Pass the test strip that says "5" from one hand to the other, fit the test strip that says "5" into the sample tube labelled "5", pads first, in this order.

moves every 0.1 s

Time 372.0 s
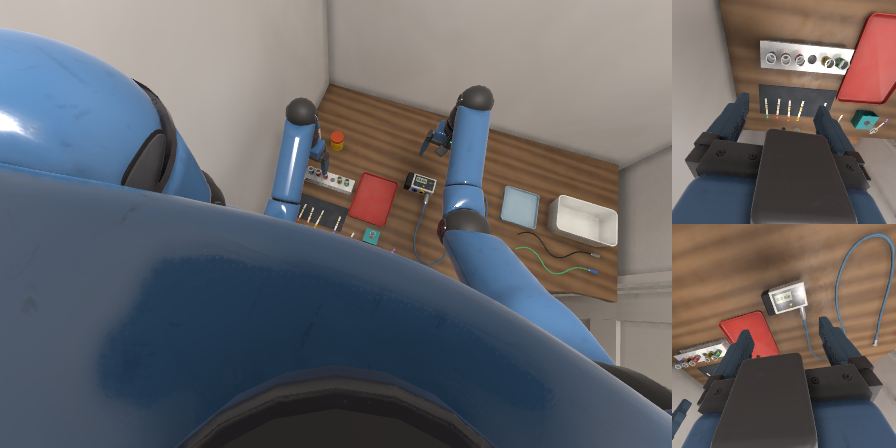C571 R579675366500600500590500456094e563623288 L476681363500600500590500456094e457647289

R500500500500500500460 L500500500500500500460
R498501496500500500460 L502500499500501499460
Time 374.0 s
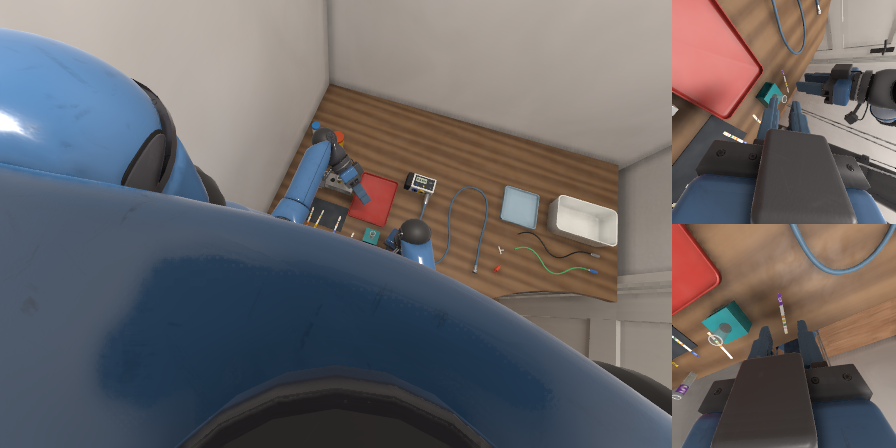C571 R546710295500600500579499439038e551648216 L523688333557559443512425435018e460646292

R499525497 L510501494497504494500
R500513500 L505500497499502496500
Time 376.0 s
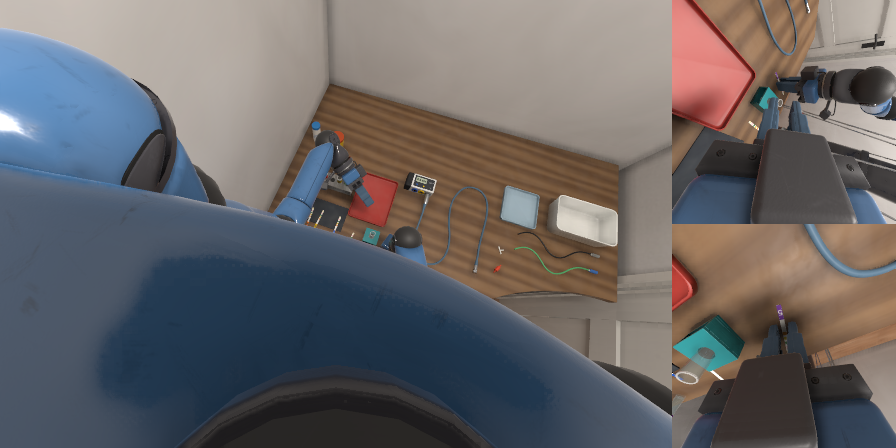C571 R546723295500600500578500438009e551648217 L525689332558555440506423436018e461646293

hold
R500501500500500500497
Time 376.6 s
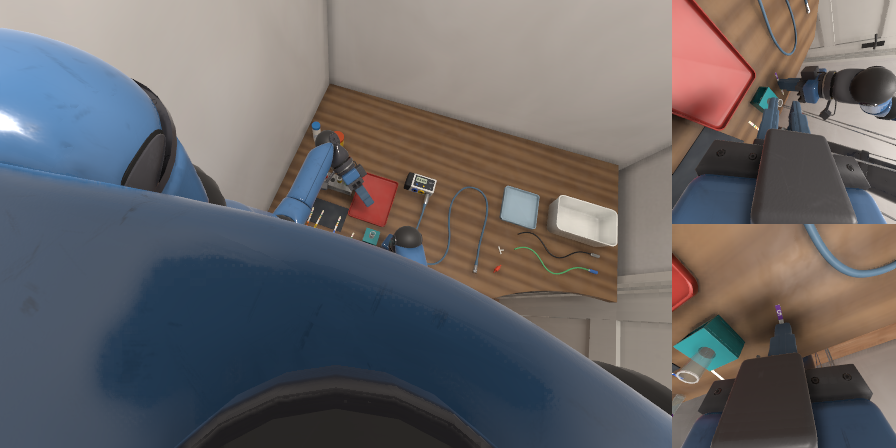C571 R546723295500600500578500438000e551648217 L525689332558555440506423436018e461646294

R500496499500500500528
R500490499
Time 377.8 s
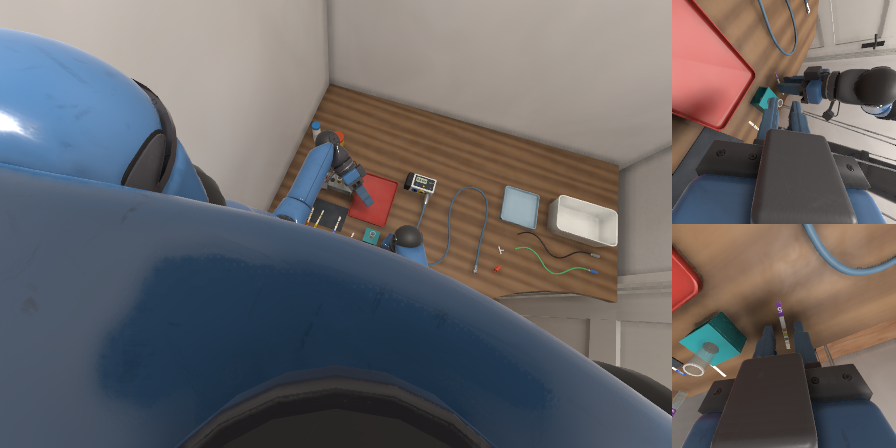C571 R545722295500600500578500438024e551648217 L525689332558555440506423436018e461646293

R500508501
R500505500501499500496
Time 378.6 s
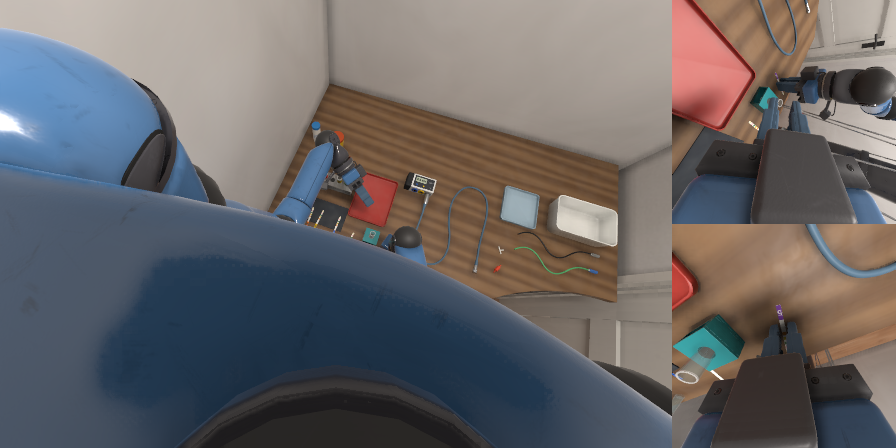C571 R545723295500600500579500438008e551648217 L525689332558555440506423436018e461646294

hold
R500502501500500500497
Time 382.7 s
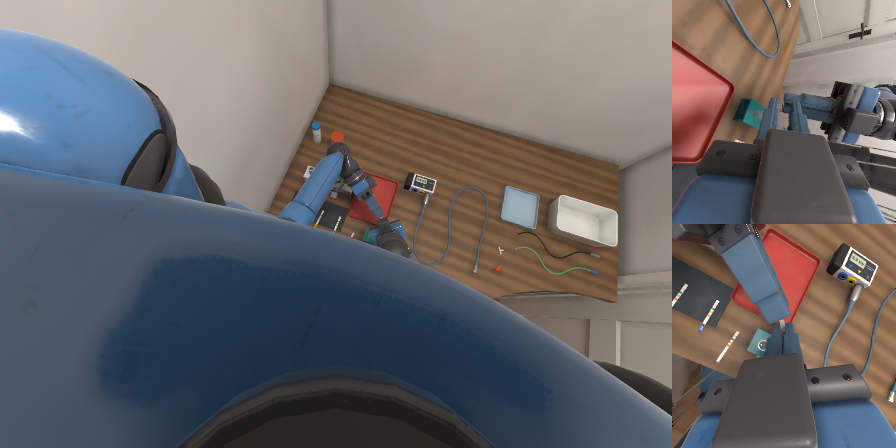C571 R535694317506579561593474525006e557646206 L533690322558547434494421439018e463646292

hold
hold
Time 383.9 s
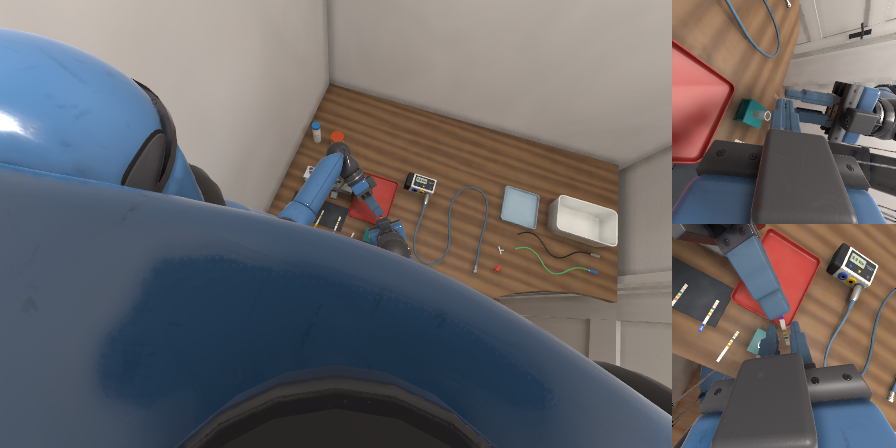C571 R535694317506579561593474525020e557646206 L533690322558547434494421439000e463646292

R500498498 L498499499501500500500
R499494495 L495499498502499501500
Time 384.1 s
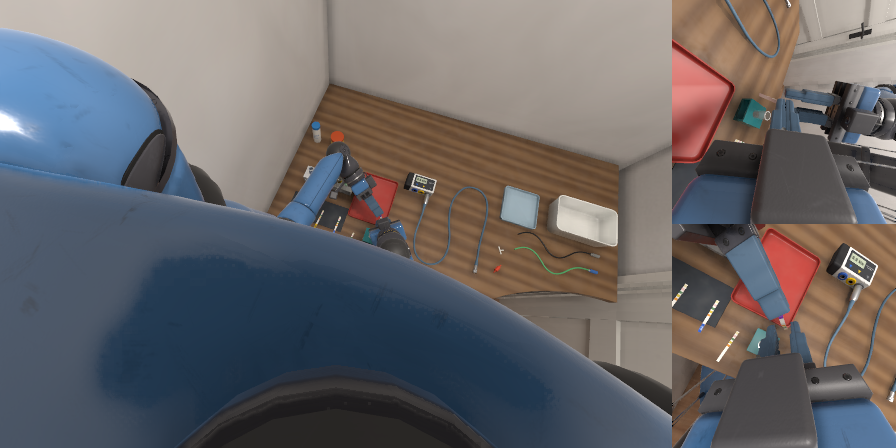C571 R535693317506579561593474525020e557646205 L533690322558547434494421438000e463646291

R503489489 L488498497504497504500
R510485482 L479496495508495506500
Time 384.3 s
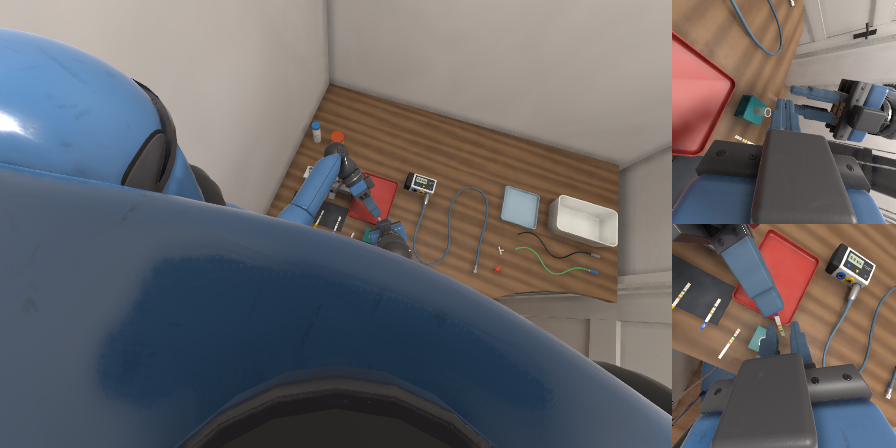C572 R536691314506579561593474525020e558645203 L530689322558551437497423436000e461647288

R517484479 L472495493510494508500
R523487478 L467495491512494510500
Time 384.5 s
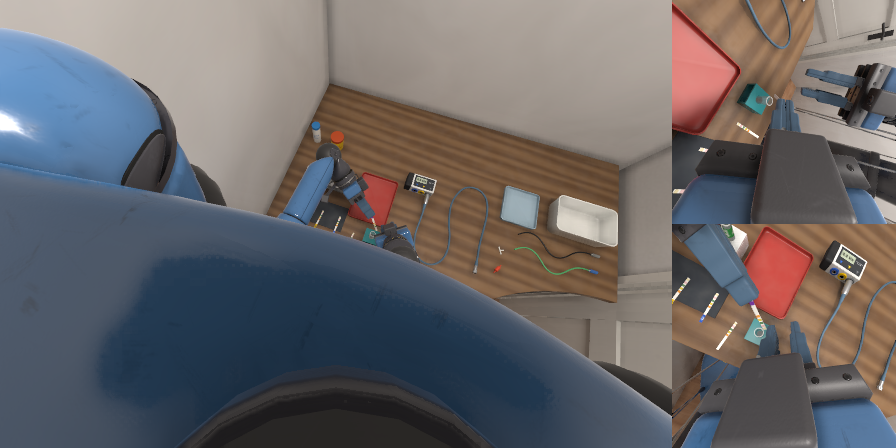C571 R539687310506579561593474525020e559643198 L524688320558559444505429430000e457648281

R522491482 L465494491513493511500
R515495489 L464494492513493511500
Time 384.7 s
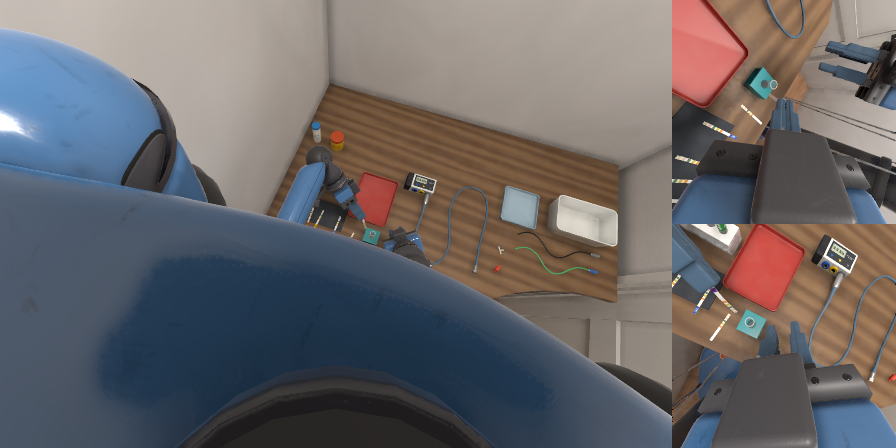C571 R545685306506579561593474525020e558641192 L516687319555569454515437424000e453648272

R508498495 L464494492513493510500
R504500498 L463494492513493510500
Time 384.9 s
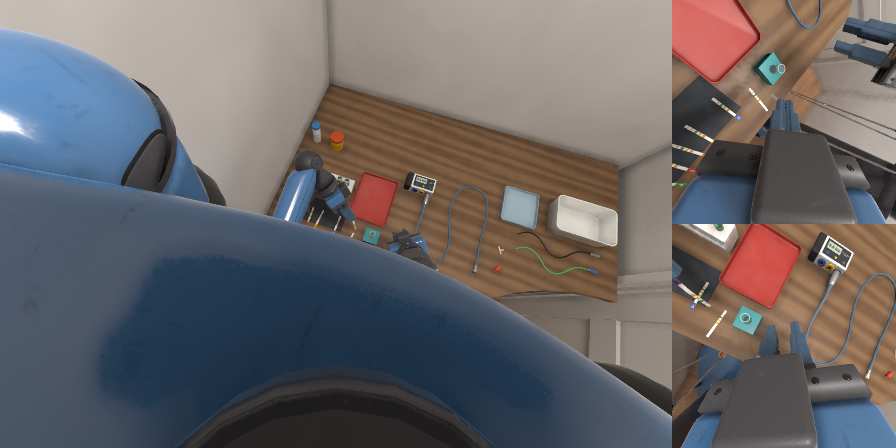C571 R547685305506579561593474525020e557641190 L508685317552578464524447419000e450648263

L463494493513493511500
L463493493513493511500
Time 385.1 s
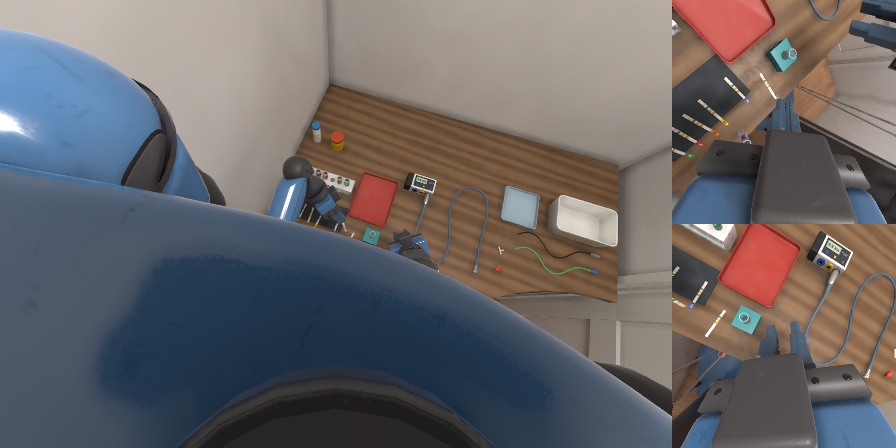C571 R547685304506579561593474525020e556640190 L499684315547585475533457416000e447646254

L463493492513493511500
L462493492513492511500
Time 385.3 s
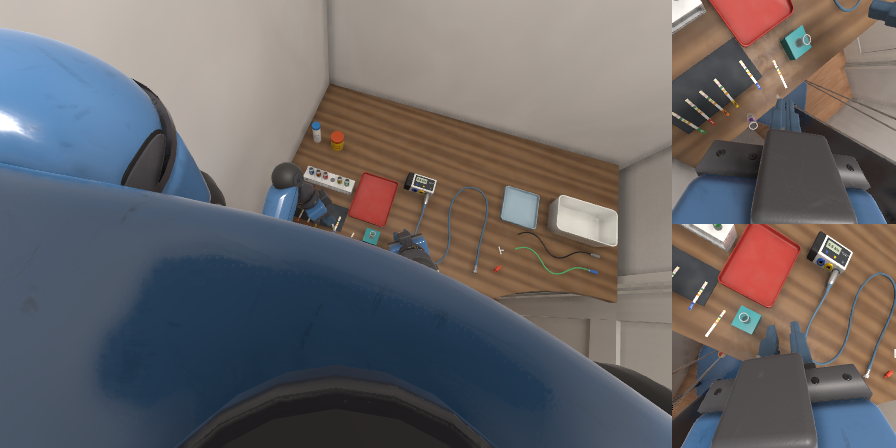C571 R547685304506579561593474525020e557640190 L491682313541590487541469414000e446643246

L465494501513492511500
L472496518513493511500
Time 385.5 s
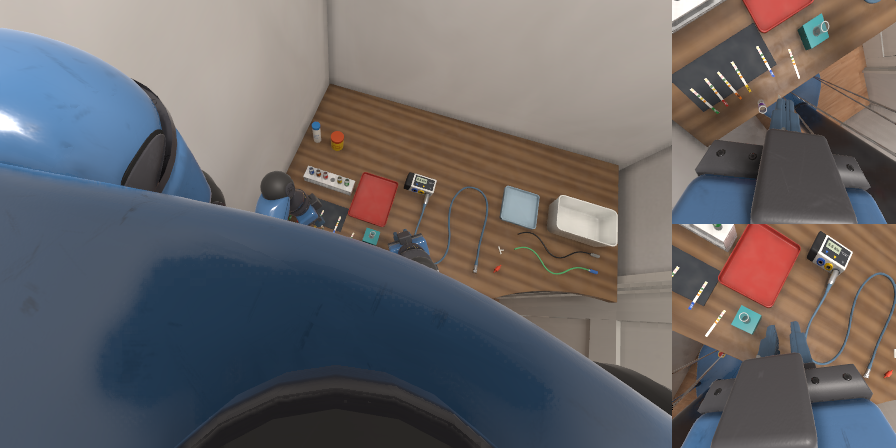C571 R547685304506579561593474525020e557640190 L483680313534594499548481414000e445640238

L479502516511495510500
L484511494508496507500
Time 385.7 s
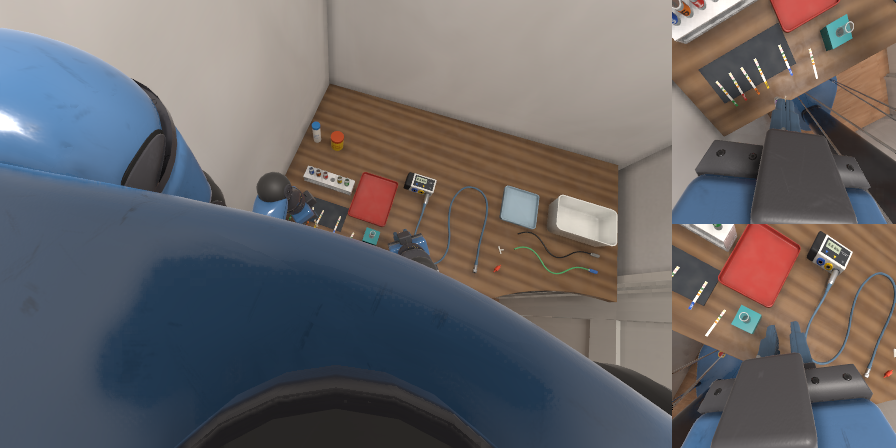C571 R547685304506579561593474525020e557640190 L478680317527596508553493415000e445640236

L490514481505497505500
L494510483503499503500
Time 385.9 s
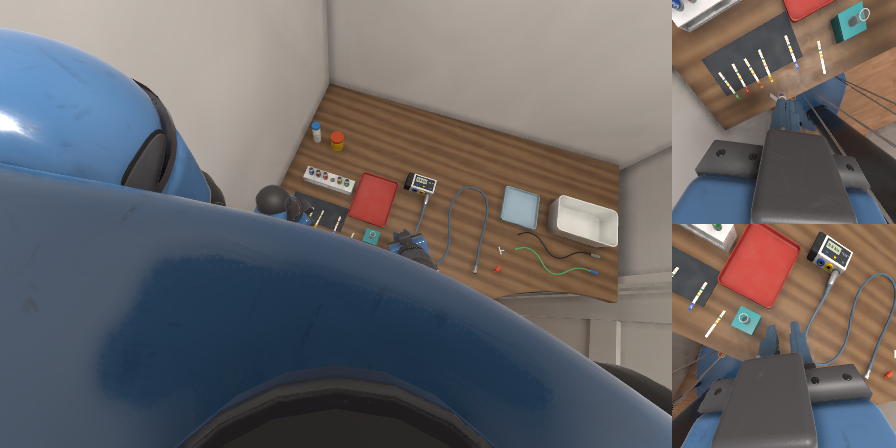C572 R547685304506579561593474525020e556640189 L476683313523597513555498417000e441635228

L497505491502499501500
L499502497
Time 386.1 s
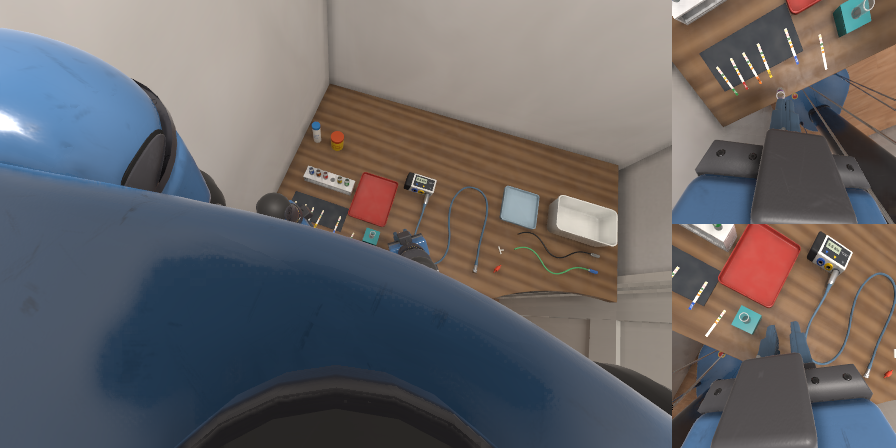C571 R547685304506579561593474525020e557640190 L475685311522597514556500417000e440633227

hold
R500500502
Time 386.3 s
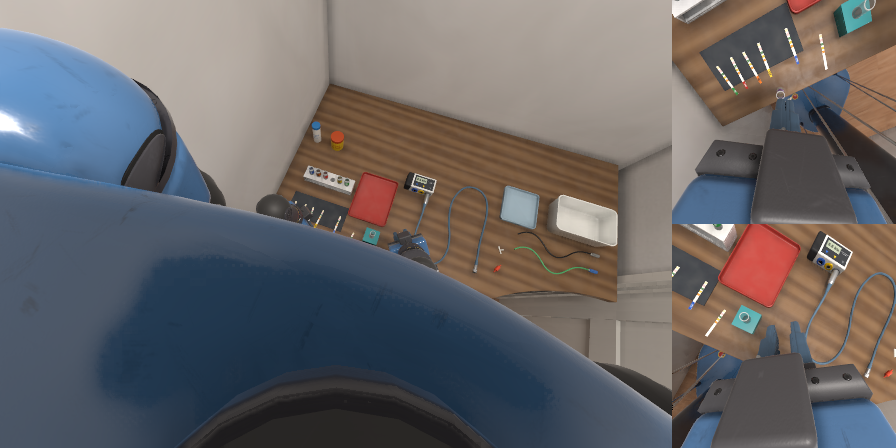C571 R547685304506579561593474525020e557640190 L475685311522597515556500417000e439633226

hold
hold
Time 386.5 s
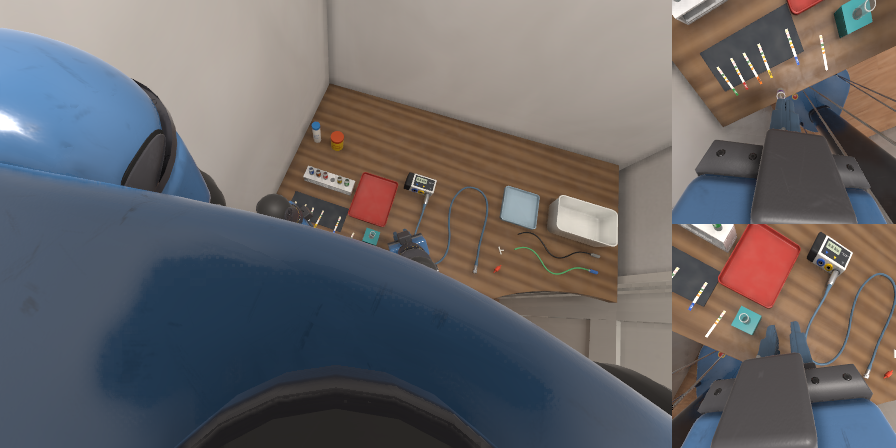C572 R547685304506579561593474525020e556641190 L475685311522597515556500417000e439633226

L499500499
L499500499500498500500
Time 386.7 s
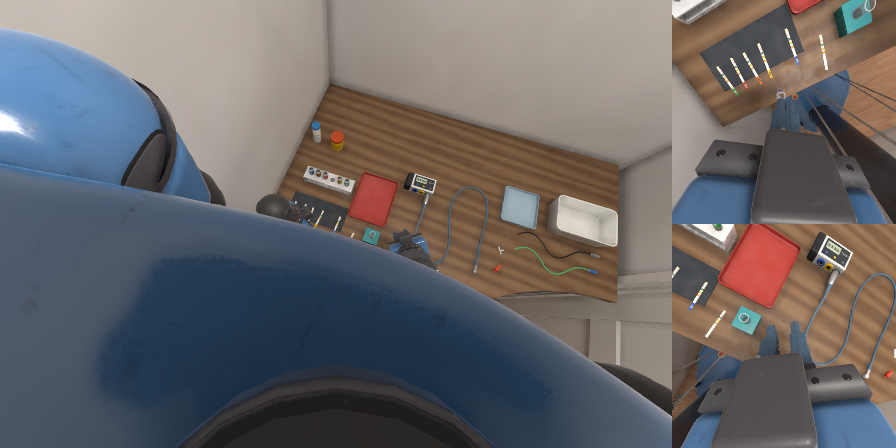C571 R547685304506579561593474525020e557641190 L475685311522597515556500417000e439633226

L498500499500496500500
L498500500500495500500
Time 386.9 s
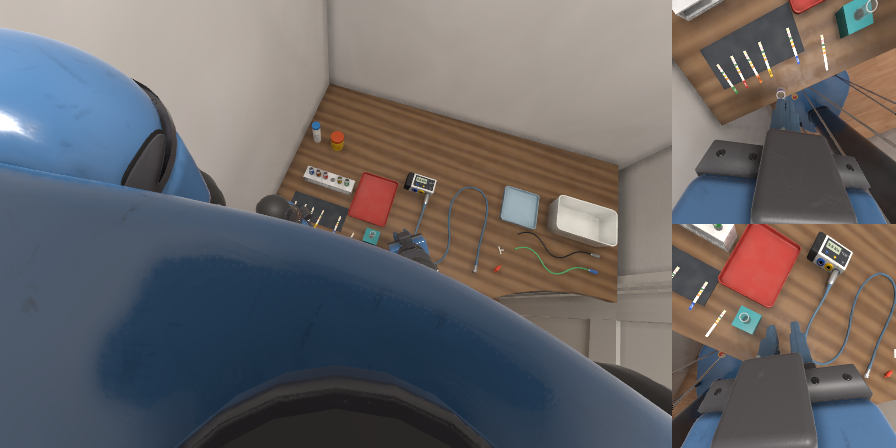C571 R547685304506579561593474525020e557641190 L474685311521597515559500419000e439633225

L498500500500496500500
L499500499500497500500
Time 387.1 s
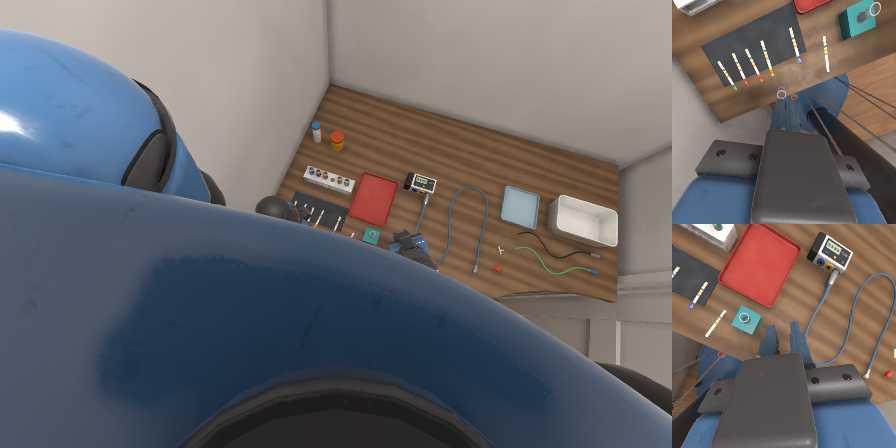C571 R547685304506579561593474525020e557641190 L474685311521597516561500421000e439633225

hold
hold
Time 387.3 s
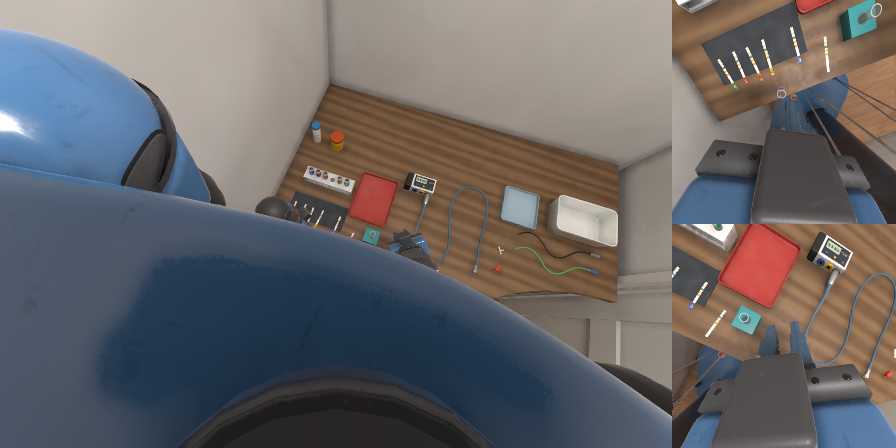C571 R547685304506579561593474525020e557641190 L474685310521597516562500422000e438632225

hold
L500506501
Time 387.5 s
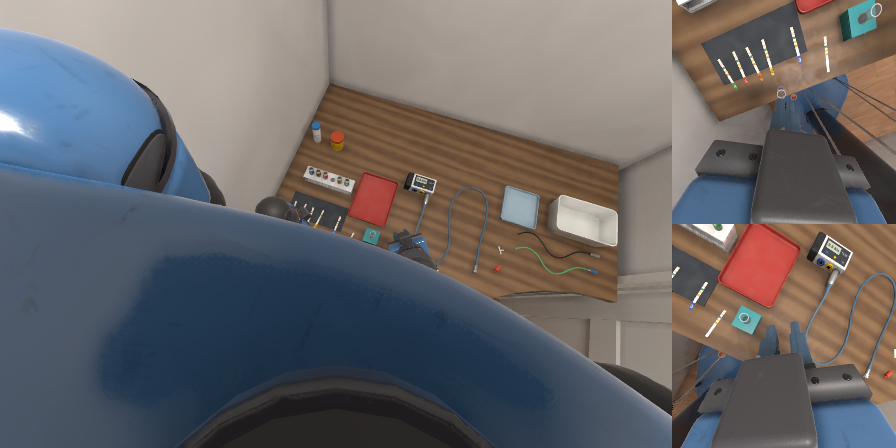C571 R547685304506579561593474525020e557641190 L474685310521597516562500422000e439632225

L500512500500500501500
L501514500
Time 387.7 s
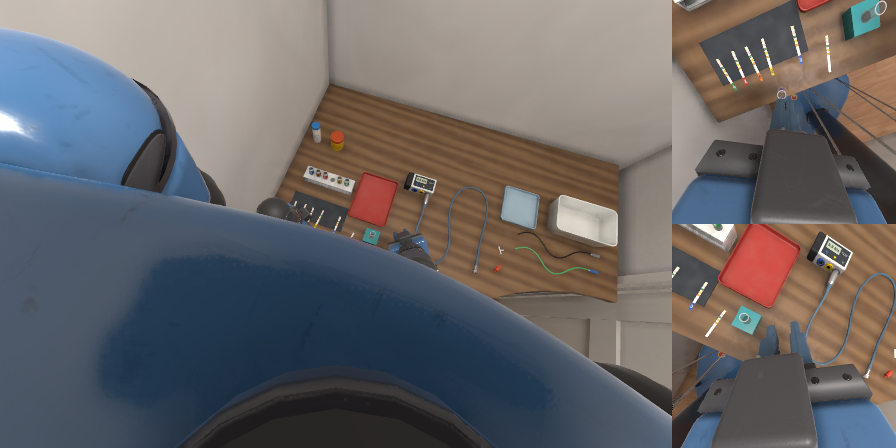C571 R547685304506579561593474525020e557641190 L474688310520597516562500422000e438632225

L500514500
L500514500
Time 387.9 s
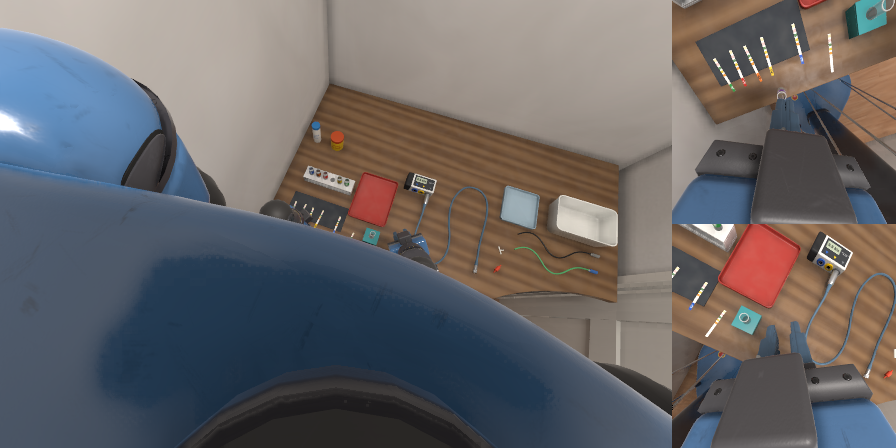C571 R547685304506579561593474525020e557641190 L474691310520597516562500422000e438632225

L500516500
L500519500
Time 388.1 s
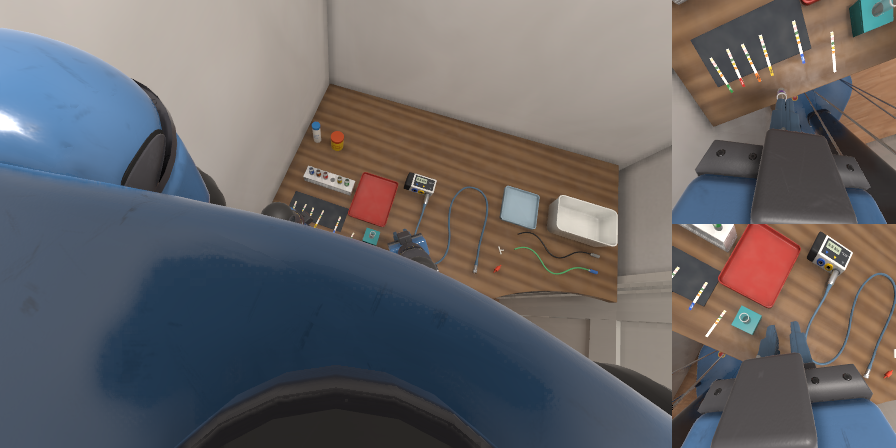C571 R547685304506579561593474525020e557641190 L474694310520597516562500422000e438633225

L500520500
L500519500
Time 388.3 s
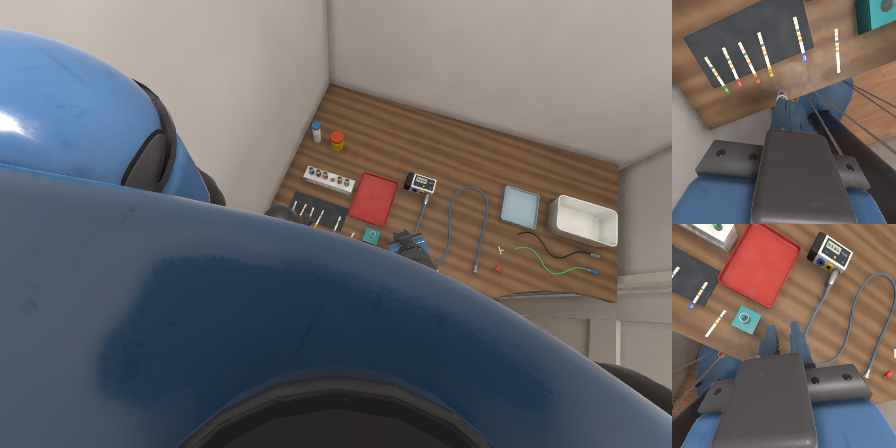C571 R547685304506579561593474525020e557641190 L474699310520597516562500422000e438633226

L500516500
L500511500
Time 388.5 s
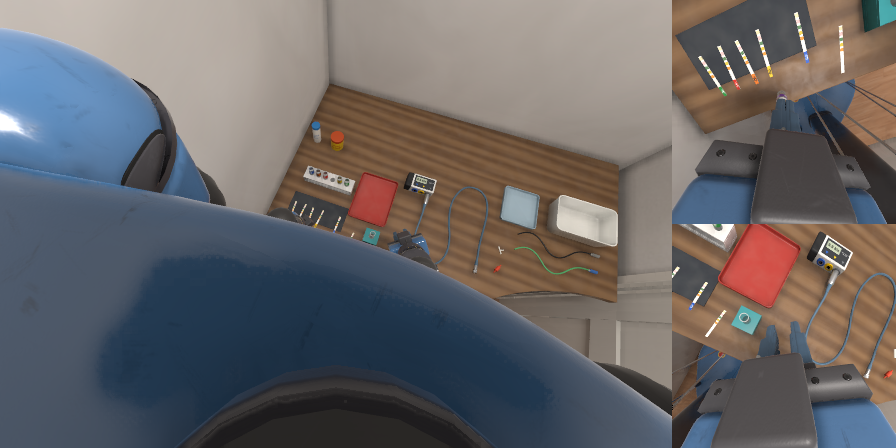C571 R547685304506579561593474525020e557641190 L474703310520597516562500422000e438633226

L500507500
hold
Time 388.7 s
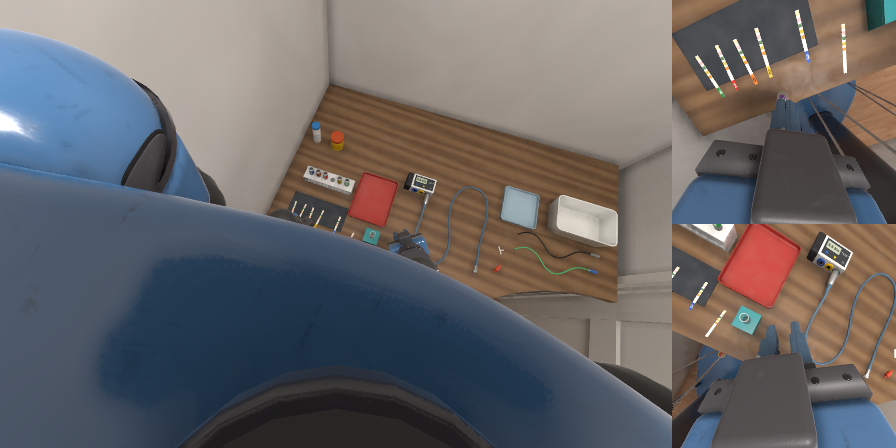C571 R547685304506579561593474525020e557641190 L474705311520597516562500422000e438633226

hold
hold
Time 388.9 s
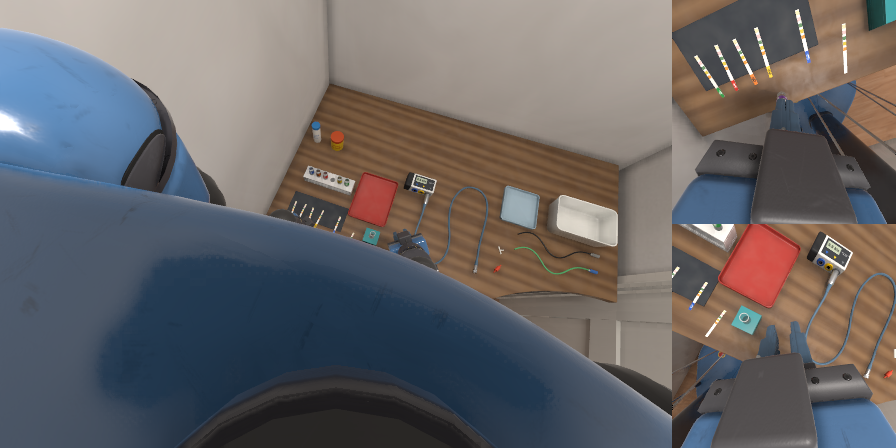C571 R547685304506579561593474525020e557641190 L474705311520597516562500422000e438633226

L499500500500499500526
hold
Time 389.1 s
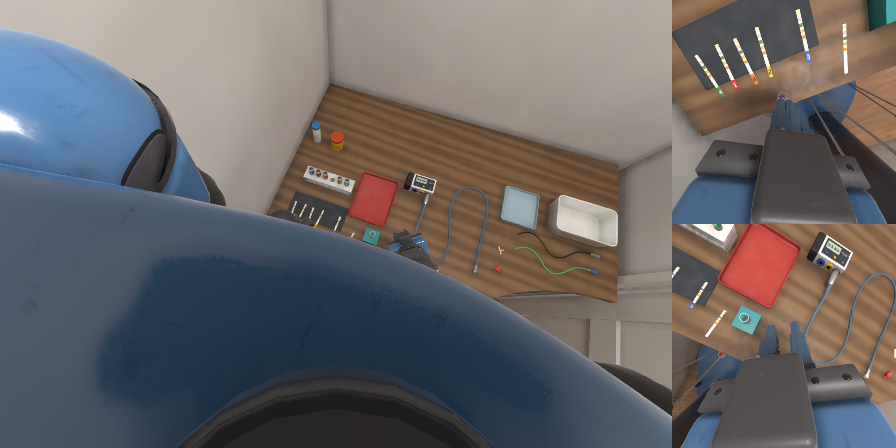C571 R547685304506579561593474525020e557641190 L474705311520597516563500422000e438633226

L500500499
hold
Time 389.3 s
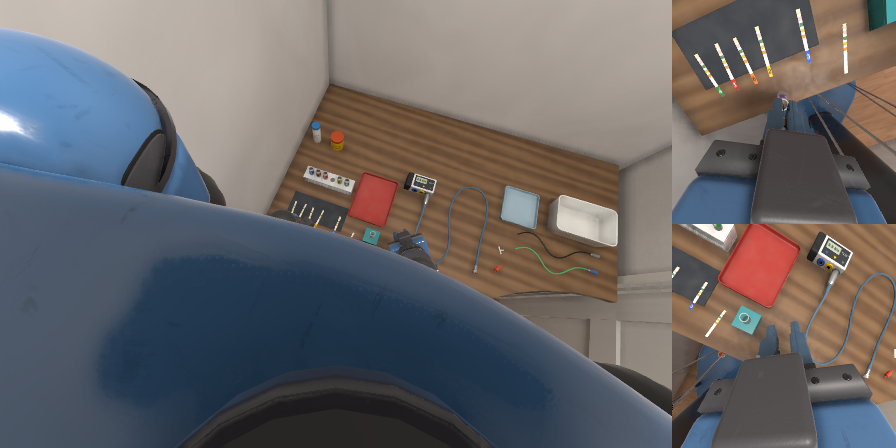C571 R547685304506579561593474525020e557641190 L474705310520597516563500422015e438633226

hold
hold
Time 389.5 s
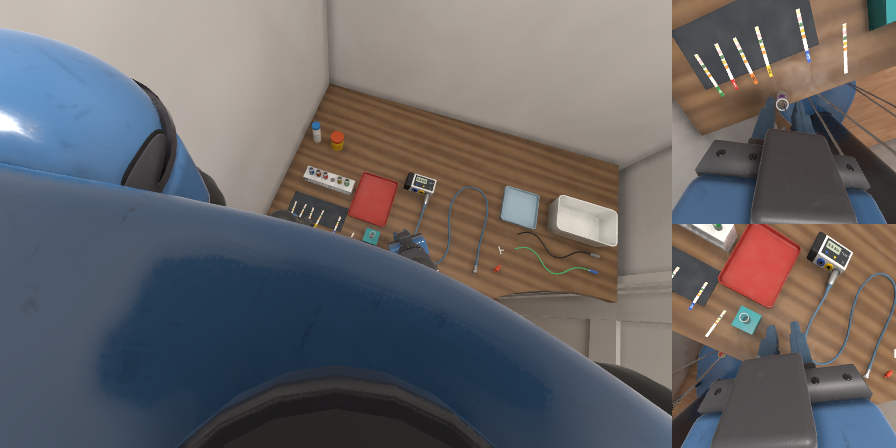C571 R547685304506579561593474525020e557641190 L474705310520597516563500422026e438633226

L500496500
L500490500
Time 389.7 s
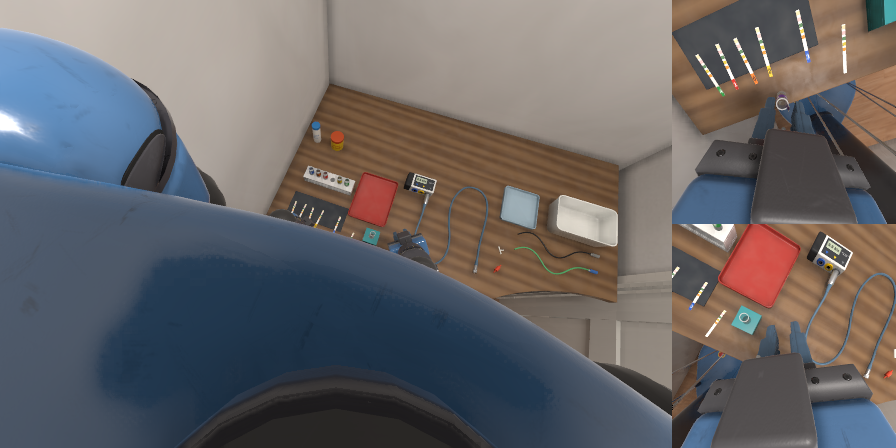C571 R547685304506579561593474525020e557641190 L474703310520597516563500422026e438633226

L500481503
L500470507
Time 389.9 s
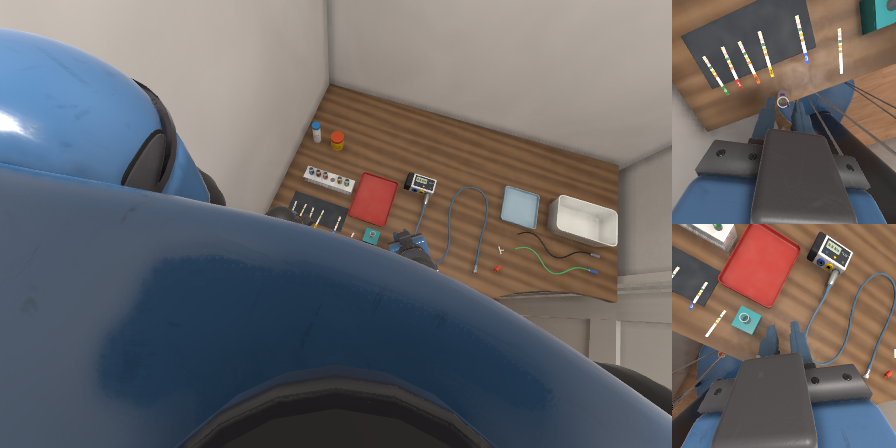C571 R547685304506579561593474525020e557641190 L474698311520597516563500422026e438633226

L500466514
L501468523
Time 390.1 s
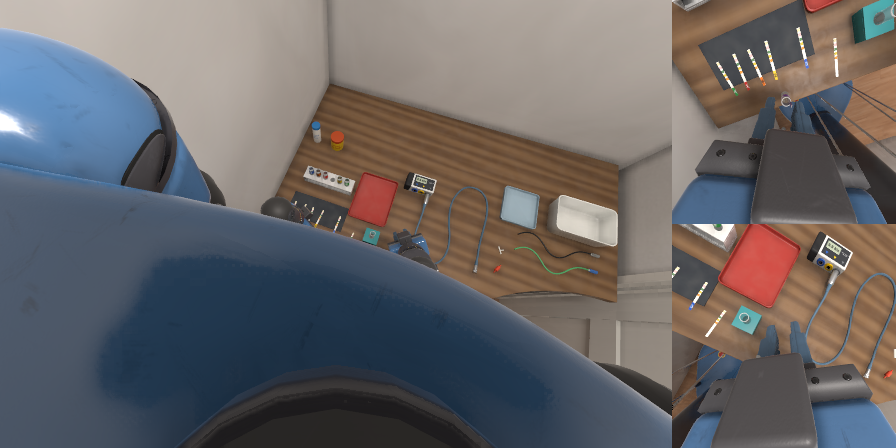C571 R547685304506579561593474525020e557641190 L474690315520597517563500422026e440634227

L501475524
L501484518
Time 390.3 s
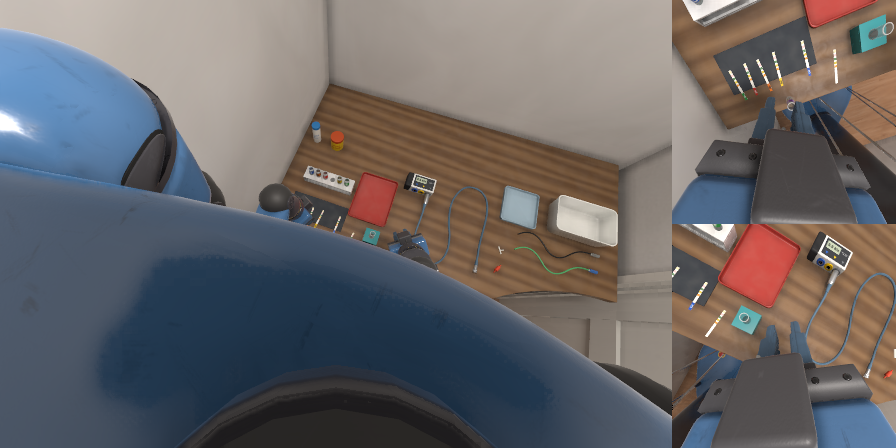C571 R547685304506579561593474525020e556641190 L474685320520597517563500422026e443638232

L500491510
hold
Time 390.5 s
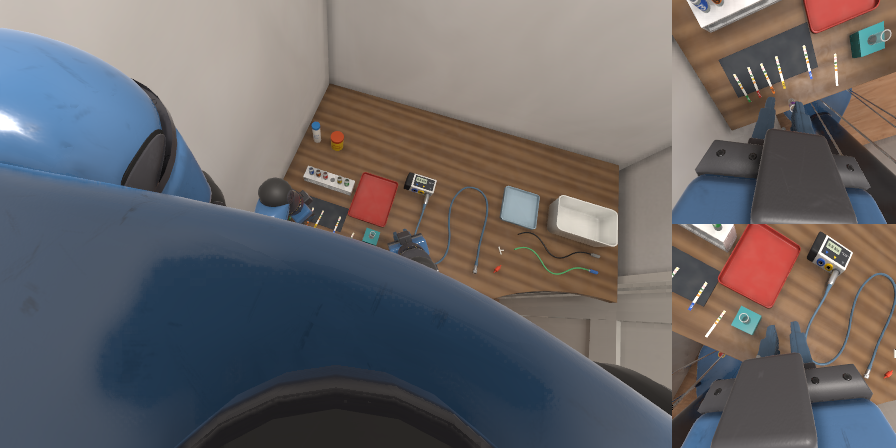C572 R547685304506579561593474525020e557640190 L474684321520597516563500422026e444639235

L500499500
hold
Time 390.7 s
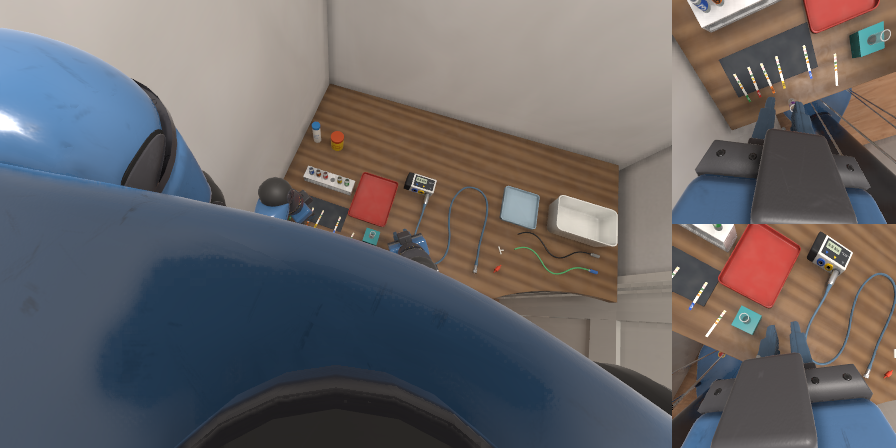C571 R547685304506579561593474525020e557641190 L474684322520597516563500422026e444639235

hold
hold
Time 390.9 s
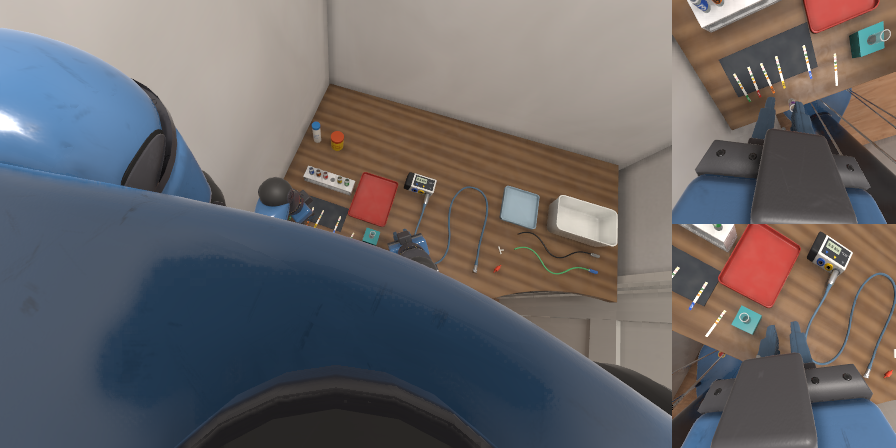C571 R547685304506579561593474525020e557641190 L474684322520597516563500422026e444639235

hold
hold
hold
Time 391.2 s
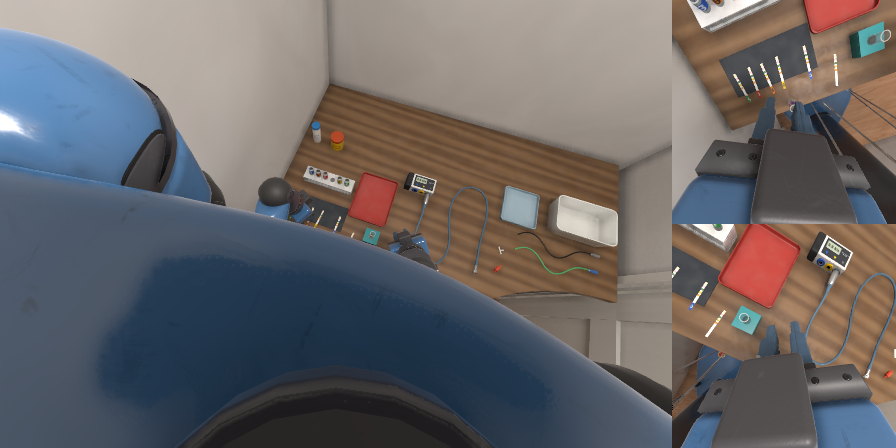C571 R547685304506579561593474525020e557641190 L474684322520597516563500422026e444639235

hold
hold
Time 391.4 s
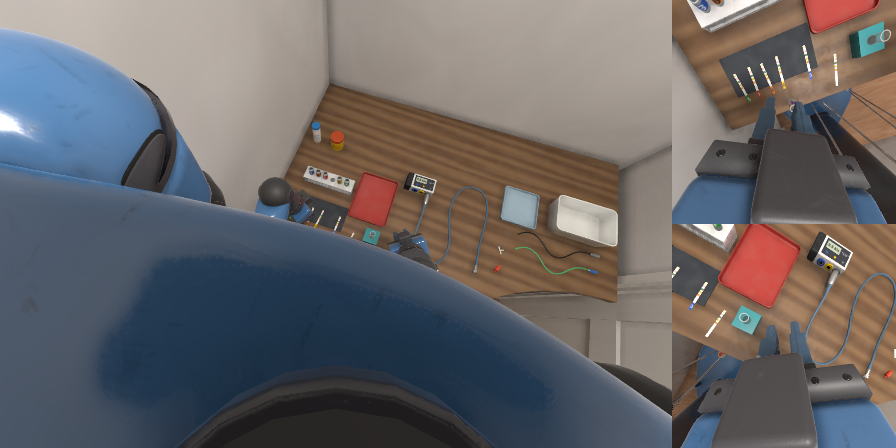C571 R547685304506579561593474525020e557641190 L474684322520597516563500422026e444639235

hold
hold
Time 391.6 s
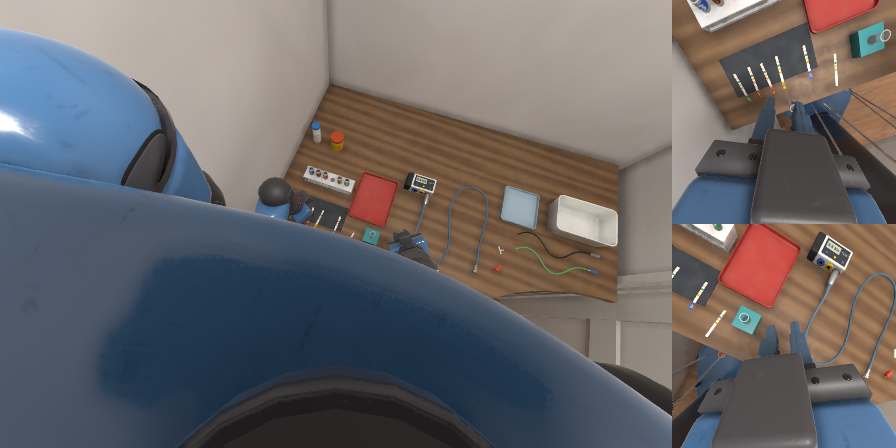C571 R547685304506579561593474525020e557641190 L474684322520597516563500422026e444639235

hold
hold
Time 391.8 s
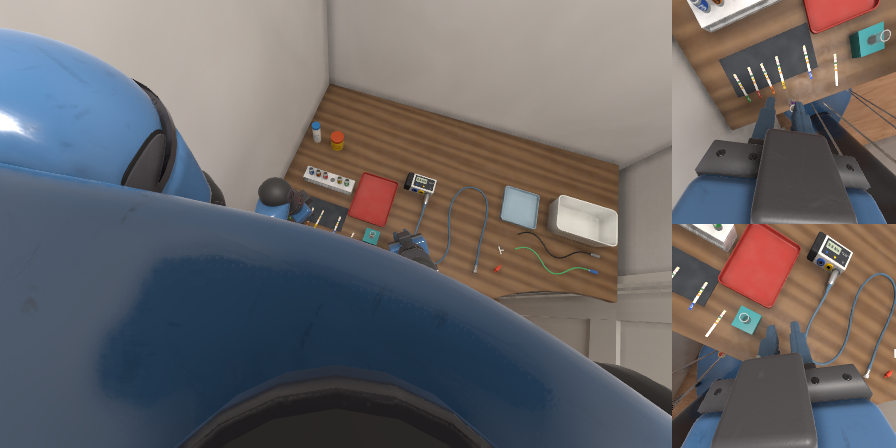C571 R547685304506579561593474525020e557641190 L474684322520597516563500422026e444639235

hold
hold
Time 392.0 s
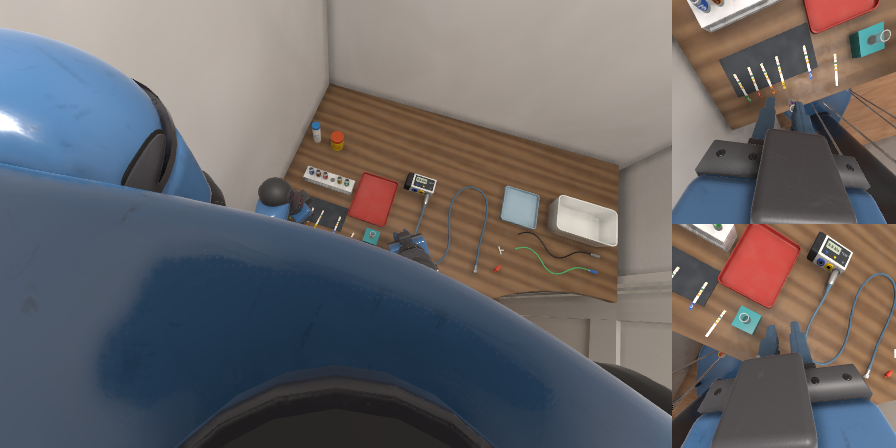C571 R547685304506579561593474525020e557641190 L474684322520597516563500422026e444639235

done
